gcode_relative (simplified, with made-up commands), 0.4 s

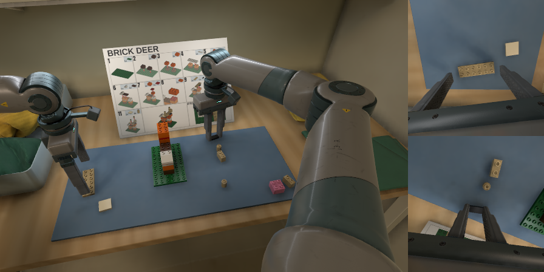R 716 -274 24, 0 0 -100, -36 93 0, 31. L 564 112 52, 0 0 -100, -97 -24 0, 112. Camera 94 -183 585, 74 -7 -67, -10 -100 -1

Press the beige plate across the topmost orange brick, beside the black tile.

T1 G91 G1 X-4.1 Y13.0 Z42.6 A0.0 B0.1 C-1.6 S21.0
